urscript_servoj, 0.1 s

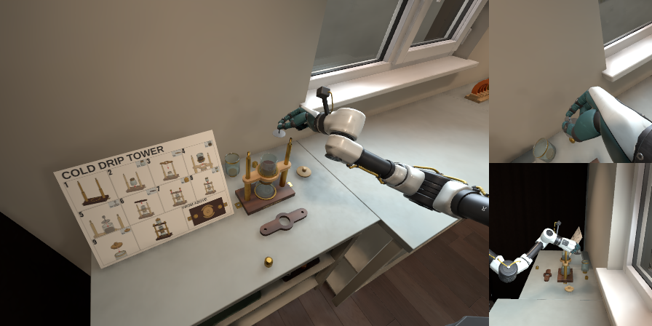R joints 26 53 101 10 -71 115, 576 -570 248, 83 3 -55, 3 -100 0, 3, tips 15 34 124, 16 58 125, 6 45 63, -10 43 56, -22 42 51. Torso joints 261. Base. Camera 535 63 662, 19 -70 -69, -96 -27 1
servoj([0.4452, 0.9250, 1.7655, 0.1744, -1.2396, 2.0126])
rq_move(248)
set_thumb([0.015, 0.034, 0.124])
set_index([0.016, 0.058, 0.125])
set_middle([0.006, 0.045, 0.063])
set_ring([-0.010, 0.043, 0.056])
set_little([-0.022, 0.042, 0.051])
set_torso([0.261])
set_base([0.000, 0.000, 0.0000])

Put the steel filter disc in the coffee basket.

servoj([0.6369, 0.7396, 1.8274, 0.0253, -1.4733, 1.8700])
rq_move(255)
set_thumb([0.016, 0.044, 0.121])
set_index([0.017, 0.050, 0.122])
set_middle([0.006, 0.045, 0.064])
set_ring([-0.010, 0.042, 0.057])
